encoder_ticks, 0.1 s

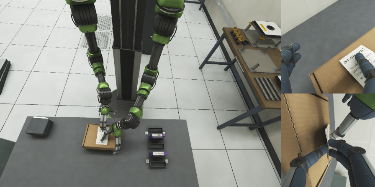R joints -23 -11 110 -10 -72 22, 550 -97 993, 93 2 -36, 36 0 93, 0, tips 0 -7 145, 12 7 146, -12 5 146. L joints -16 15 82 45 -71 37, 665 -42 999, 74 -34 -57, -57 -77 -28, 115, tips 0 66 145, 12 -65 147, -12 -66 147. Torso joints 756. Base. Camera 808 79 1930, -51 6 -86, -5 99 10
1790,1921,3303,1929,1229,2300,0,0,-7,145,12,7,146,-12,5,146,1866,2214,2983,2565,1241,2466,115,0,66,145,12,-65,147,-12,-66,147,756,0,0,2048

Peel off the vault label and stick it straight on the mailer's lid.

1793,1922,3305,1936,1218,2296,0,0,2,141,12,1,143,-12,-3,142,1862,2215,2948,2574,1266,2443,115,0,67,145,12,-66,147,-12,-65,147,756,0,0,2048
